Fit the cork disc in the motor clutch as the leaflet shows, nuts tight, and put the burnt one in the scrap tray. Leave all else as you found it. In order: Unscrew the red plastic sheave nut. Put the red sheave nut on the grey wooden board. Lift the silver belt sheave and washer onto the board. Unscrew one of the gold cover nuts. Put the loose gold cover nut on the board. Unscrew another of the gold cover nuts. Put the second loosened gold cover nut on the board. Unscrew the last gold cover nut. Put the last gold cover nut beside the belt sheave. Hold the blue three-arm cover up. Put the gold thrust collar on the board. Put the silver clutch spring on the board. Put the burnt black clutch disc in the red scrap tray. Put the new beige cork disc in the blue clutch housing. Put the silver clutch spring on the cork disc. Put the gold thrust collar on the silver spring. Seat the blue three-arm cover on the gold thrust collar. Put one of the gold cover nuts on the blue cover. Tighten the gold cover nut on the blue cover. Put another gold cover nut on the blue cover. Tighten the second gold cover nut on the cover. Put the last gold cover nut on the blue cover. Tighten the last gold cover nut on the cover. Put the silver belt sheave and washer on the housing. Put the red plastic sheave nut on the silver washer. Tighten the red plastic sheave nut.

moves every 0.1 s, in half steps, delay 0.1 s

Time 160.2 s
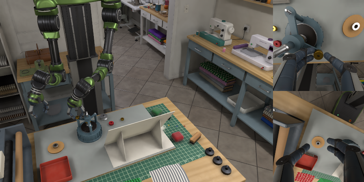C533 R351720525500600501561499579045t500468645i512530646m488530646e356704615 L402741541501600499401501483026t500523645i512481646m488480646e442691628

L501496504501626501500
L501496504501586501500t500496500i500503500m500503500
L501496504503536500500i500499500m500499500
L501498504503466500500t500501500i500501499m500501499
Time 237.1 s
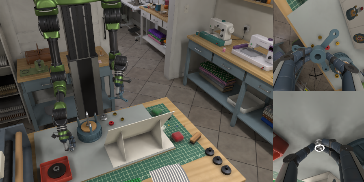C533 R395774504524597502505496600015t500484645i512517646m488516646e362701602 L470721576500600503482503402034t500526645i512475647m488475647e457705667

R505434509
R513406520
R520390533500496500500
R529382546
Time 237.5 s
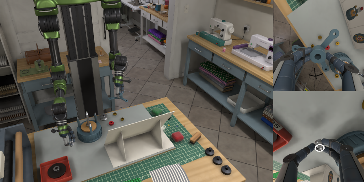C533 R397761506524597502504497600015t500484644i512517646m488516646e361702605 L470721576500600503482503402034t500526645i512475647m488475647e457705667

R536386557500496500500
R543390564500496500500
R547396571
R549400574503496500500
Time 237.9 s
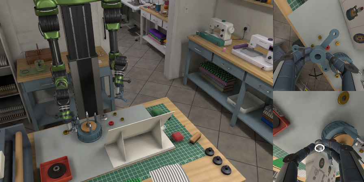C533 R403741516523597502501498600015t500484644i512517646m488516646e361703611 L470721577500600503482503402034t500526645i512475647m488475647e457705667

R551404578503496500500
R553408581503494500500
R552420580
R547436571501496499500
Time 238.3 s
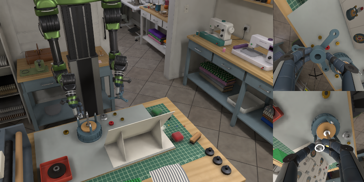C533 R412724530523597503499497600015t500484644i512517646m488516646e362704615 L470721576500600503482503402034t500526645i512475647m488475647e457705667

R535458555
R521484535
R511502517
R504506507
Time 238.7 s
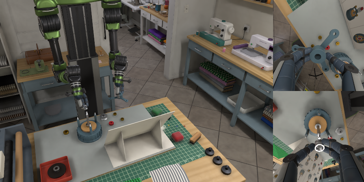C533 R418718538523597504498497600015t500484644i512517646m488516646e362704618 L470721577500600503482503402034t500526645i512475647m488475647e457705667

R501504504
hold
hold
hold
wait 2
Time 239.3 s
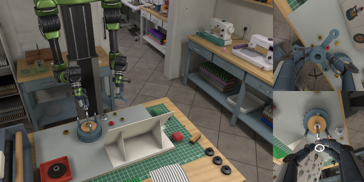C533 R418719539524597504497496600015t500484644i512517646m488516646e362704618 L470721577500600503482503402034t500526645i512475647m488475647e457705667

hold
R499512501
R499524501
R499532501
R499532501
R499532501
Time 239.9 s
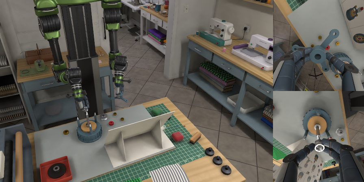C533 R418722539523597504497496600015t500484644i512517646m488516646e361705619 L470721576500600503482503402034t500526645i512475647m488475647e457705667

R499532501
R499536501
R500540503
R498550504
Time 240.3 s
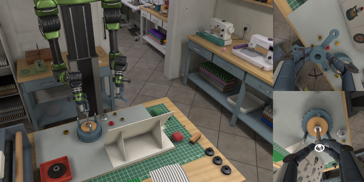C533 R418728539523597504497496600015t500484644i512517646m488516646e360705621 L470721576500600503482503402034t500526645i512475647m488475647e457705667

R500558503
R499566501
R499568501
R498564504
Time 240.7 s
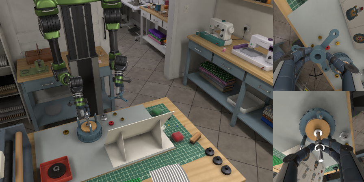C533 R418739539523597504497496600015t500484644i512517646m488516646e358705624 L470721577500600503482503402034t500526645i512475647m488475647e457705667

R500554503
R500540503
R499528501t500506498i500495498m500495499
R499516501499496501500t500502500i500498500m500498500
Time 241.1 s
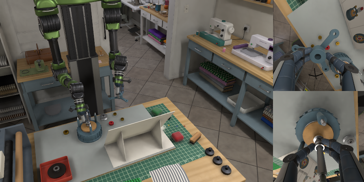C533 R418749539523597504497496600015t500484644i512517646m488516646e357705626 L470721576500600503482503402034t500526645i512475647m488475647e457705667

Rt500499500i500501500m500501500
R500500503500496500500t500498500i500502500m500502500
Rt500497500i500503500m500503500
Rt500496500i500504500m500504500
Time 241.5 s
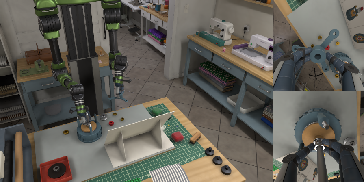C533 R418751539523597504496497600019t500482645i512518646m488518646e357705626 L470721577500600503482503402034t500526645i512475647m488475647e457705667

Rt500494500i500506500m500506500
Rt500494500
R499496501
R499480501m500502500
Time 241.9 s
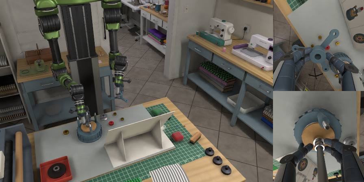C533 R418751539523597505495496600030t500476645i512523646m488523646e357705626 L470721576500600503482503402034t500526645i512475647m488475647e457705666

R499460501
R499442501
R500432503
R500428503
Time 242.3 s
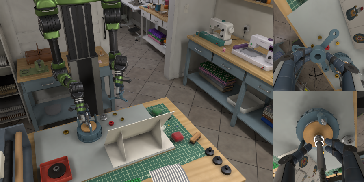C533 R418746539523597505495496600033t500474645i512525646m488525647e357705625 L470721576500600503482503402034t500526645i512475647m488475647e457705667

R500428503
R499428501
R499430501t500495500i500505500m500505500
R496440501t500493500i500507500m500507500
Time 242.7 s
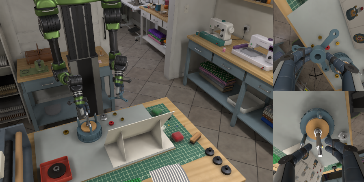C533 R418733539523597504495497600034t500474645i512525646m488525647e359705623 L470721576500600503482503402034t500526645i512475647m488475647e457705667

R489458502500500503500
R470492506500500506500
R449524506500500508500
R426554508498500510500
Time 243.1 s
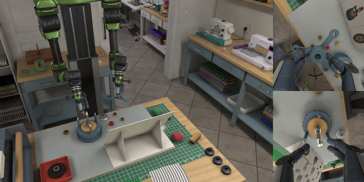C533 R416725539522597504495497600047t500468645i512531646m488531647e360705621 L470721576500600503482503402034t500526645i512475647m488475647e457705667

R413572509498500513500
R405584512498502515500
R405588512498502515500
R405588512496502517500
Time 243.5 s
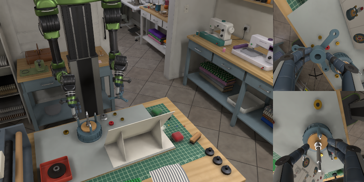C533 R401737540515599503496497600047t500467645i512532646m488532647e355705630 L470721577500600503482503402034t500526645i512475647m488475647e457705667

R408588509496500517500
R412586511496500517500
R422582510497502514500
R443568509498502510500
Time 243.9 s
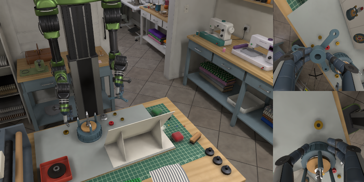C533 R384753541505600502496498600047t500467645i512532646m488532647e351705638 L470721576500600503482503402034t500526645i512475647m488475647e457705666

R466550504498500507500
R484530504
R494516503
hold
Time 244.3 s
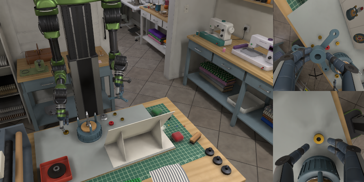C533 R376764542500600501497499600047t500467645i512532646m488532647e351704641 L470721576500600503482503402034t500526645i512475647m488475647e457705666

hold
R499500501
hold
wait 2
R501510501
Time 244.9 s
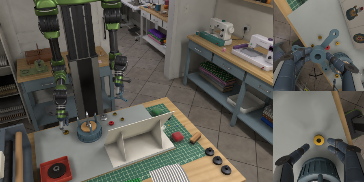C533 R376765542500600501497499600047t500467645i512532646m488532647e351704642 L470721576500600503482503402034t500526645i512475647m488475647e457705666

R501524501
R501536501
R501540501
R501536501
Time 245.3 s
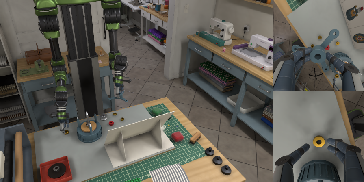C533 R376769541500600501497499600047t500467645i512532646m488532647e351704641 L470721576500600503482503402034t500526645i512475647m488475647e457705666

R501528501t500504500i500496500m500496500
R500516503t500511500i500488500m500488500
R500508503t500511500m500488500
Rt500502500i500499500m500499500
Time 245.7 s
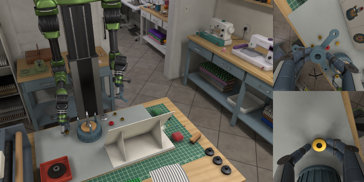C533 R377774541500600501497499600034t500474645i512525646m488525647e351705640 L470721576500600503482503402034t500526645i512475647m488475647e457705666

Rt500502499i500499499m500498499
Rt500508497i500494498m500494498 Lt500487496i500510497m500514495
R499500501t500513496i500490497m500490497
hold
R499496501t500508498i500493498m500492498
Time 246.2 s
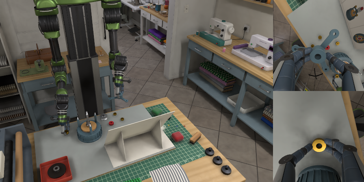C533 R377774541500600501497499600030t500476644i512523646m488524646e351705640 L470721576500600503482503402034t500526645i512476646m488475646e457705666

R500476503
R504450502
R511414500
R521390499500498500500
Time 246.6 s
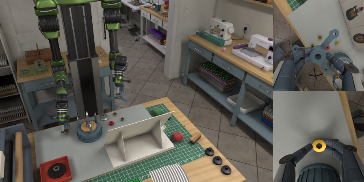C533 R377771541500600501497499600030t500476644i512523646m488524646e351704641 L470721576500600503482503402034t500526645i512476646m488475646e457705666

R537378499500496500500t500510497i500492498m500491497
R550376498t500511497i500491498m500490497
R565382497500496500500t500512496m500489497
R575388496
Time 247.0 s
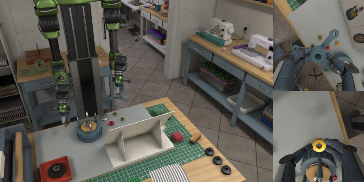C533 R382750541500600500495500600030t500477644i512523646m488523646e351705639 L470721577500600503482503402034t500526645i512476646m488475646e457705666

R585396495500496500500i500490497
R594402495501496499500
R599408496501496499500
R604416494503496500500
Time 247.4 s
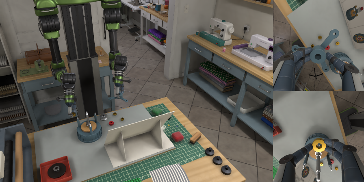C533 R397732540500600500493500600029t500477644i512523646m488524646e355705628 L470721576500600503482503402034t500526645i512476646m488475646e457705666

R596434495
R582452498500498500500
R557478499
R530498500
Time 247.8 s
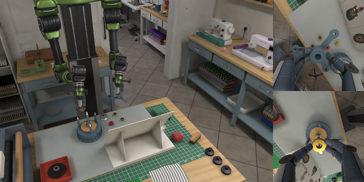C533 R414719539499600501491499600029t500477644i512523646m488523646e365704616 L470721576500600503482503402034t500526645i512476646m488475646e457705667

R511508500
hold
R501502501
R500500503500498500500
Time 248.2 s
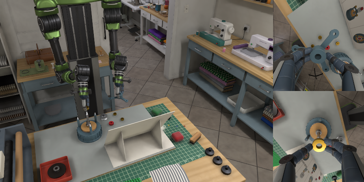C533 R419719539500600501491499600029t500477644i512523646m488523646e367703615 L470721577500600503482503402034t500526645i512476646m488475646e457705667

R500500503
hold
hold
hold
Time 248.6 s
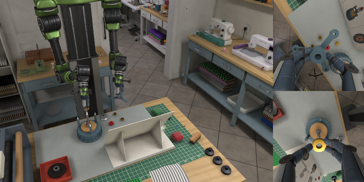C533 R419720539500600501490499600029t500477644i512523646m488524646e367703615 L470721576500600503482503402034t500526645i512476646m488475646e457705667

hold
R497498503
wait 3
R499512501
R500526503
R500532503
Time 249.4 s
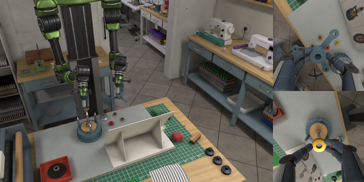C533 R419721539500600501490499600029t500477644i512523646m488523646e367703615 L470721576500600503482503402034t500526645i512476646m488475646e457705667

R500530503
R499530501
R499534501
R497538503
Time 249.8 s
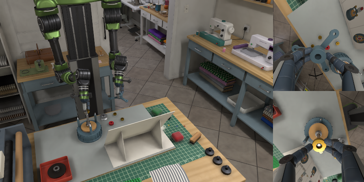C533 R419727539499600501490499600029t500477644i512523646m488524646e365704617 L470721576500600503482503402034t500526645i512476646m488475646e457705667

R498542504
R498550504
R500560503
R499562501
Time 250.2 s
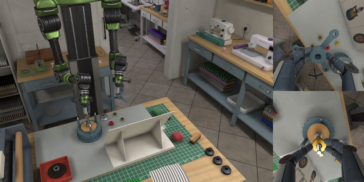C533 R419736539499600501490499600029t500477644i512523646m488523646e363704619 L470721576500600503482503402034t500526645i512476646m488475646e457705667

R499556501
R499542501
R500530503t500508498i500492498m500492498
R500516503499498499500t500503499i500497499m500497499
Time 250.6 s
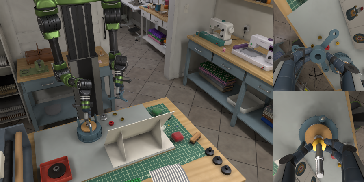C533 R418745539499600501490499600029t500477644i512523646m488523646e362705621 L470721576500600503482503402034t500526645i512476646m488475646e457705667

R499506501500496500500t500499500i500501500m500501500
Rt500498500i500502500m500502500
R499502501500498500500t500497500i500503500m500503500
Rt500496500i500504500m500504500
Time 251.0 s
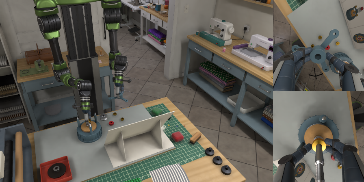C533 R418747539499600501488499599033t500474644i512524646m488525646e361705621 L470721577500600503482503402034t500526645i512476646m488475646e457705667

Rt500496500i500505500m500504500
Rt500496500
R500494503t500497501 Lt500483495i500511497m500515496
R500478503m500501500 Lt500479493i500515496m500518494
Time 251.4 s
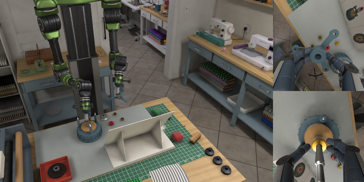C533 R419747539500600501488499599042t500470645i512529646m488529646e361705621 L470721576500600503482503402034t500526645i512476646m488475646e457705667

R500458503i500501500
R499442501
R499432501
R499428501
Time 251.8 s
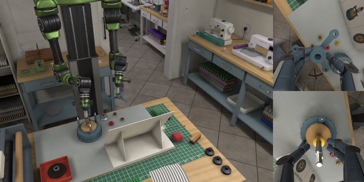C533 R419740539500600501488499599045t500468645i512530646m488530646e362705621 L470721576500600503482503402033t500526645i512476647m488475646e457705667

R499428501t500496500i500505500m500505500 L496498501
R496432501t500487500i500513500m500513500 L483496491499504499500
R489438500500502500500t500480500i500521500m500521500 L467494479499508499500
R466456496500508500500t500482500i500518500m500518500 L443490462500514500500
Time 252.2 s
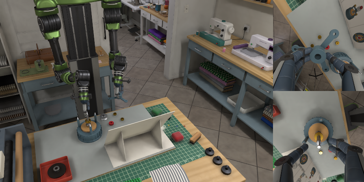C533 R418727539500600500488500599060t500460646i512538646m488538647e364704618 L469720575501600503481503402033t500526645i512476647m488475646e457705666

R438474492500514500500 L421488450500518500500
R406488486501520501500m500505500 L408488441500520500500
R383494483501522501500 L402488438500522500500
R371498481500526500500 L402488435500522500500
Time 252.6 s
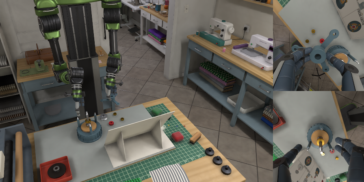C533 R406722537500600501497499600089t500446646i512552646m488552647e363704618 L456719566501600503470504405033t500525645i512476647m488475646e456704658

R369500482500526500500 L402488435499522501500
R371500481499526501500 L402488435499522501500
R371502481500526503500 L403488437499522501500
R371502481499528501500 L405490438499522501500
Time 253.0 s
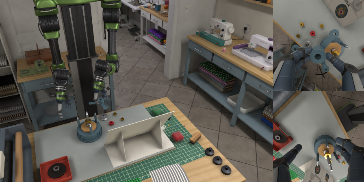C533 R383723532501600501513499599090t500446646i512553646m488553647e358705622 L438717553502600503457504410033t500526645i512476647m488475646e453701646

R371502481499528501500 L409492440499520501500
R372502482499526501500 L420494449499518501500
R378502482500524503500 L436498461499514501500
R400502486500520503500 L460506477499510501500
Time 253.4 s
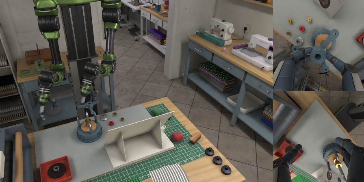C533 R360723528501600501530499595090t500446646i512553646m488553647e356705622 L422717542502600503446504416033t500526645i512476647m488475646e447695634

R427500491500516503500 L481514488
R461498496 L493512495
L499506501
hold
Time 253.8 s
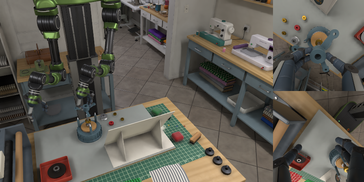C533 R347724526501600501538499592090t500446646i512553646m488553647e355705620 L418719539502600503444503417033t500526645i512476647m488475646e445694631

L500500503
hold
hold
hold
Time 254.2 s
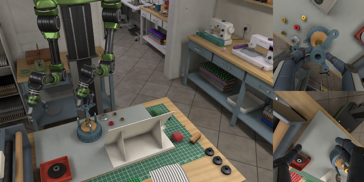C533 R347724526500600501538499592090t500446646i512553646m488553647e355705620 L418719539502600503444503417033t500526645i512476647m488475646e445694631

R501498504
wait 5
R503498503
hold
hold
R503498503
hold
hold
L503508503499500499500
